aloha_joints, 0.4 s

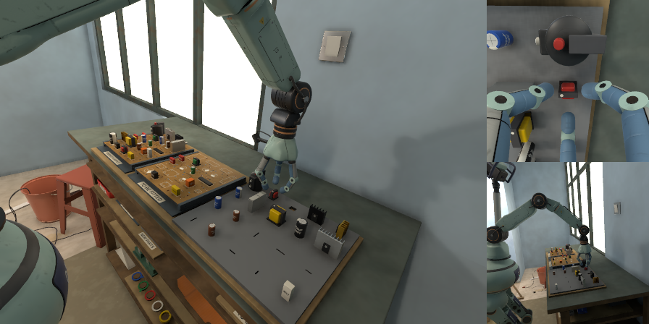R joints 10 47 80 2 46 19, 570 -98 865, 0 0 -100, 87 -50 0, 38, tips 0 -27 147, 23 13 146, -23 14 146. Torso joints 291. Base. Camera 64 -404 1197, 69 59 -42, 68 -73 9
[0.167, 0.820, 1.403, 0.032, 0.804, 0.334, 0.27, 0.000, -0.027, 0.147, 0.023, 0.013, 0.146, -0.023, 0.014, 0.146, 0.291, 0.000, 0.000, 0.000]

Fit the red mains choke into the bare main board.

[0.162, 0.840, 1.398, 0.019, 0.788, 0.355, 0.22, 0.000, -0.023, 0.147, 0.020, 0.012, 0.146, -0.020, 0.011, 0.146, 0.291, 0.000, 0.000, 0.000]
